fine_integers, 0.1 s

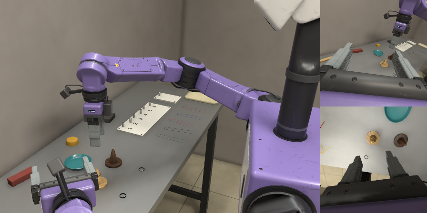R 553 -120 176, 0 0 -100, 23 -97 0, 56. L 512 147 252, 60 -80 -7, -80 -60 0, 94. Camera 173 667 683, 21 -88 -43, -97 -25 3
55268,-12046,17582,31209,3587,-43,5618,51180,14732,25153,17336,-8648,16172,9400

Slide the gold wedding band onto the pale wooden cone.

done
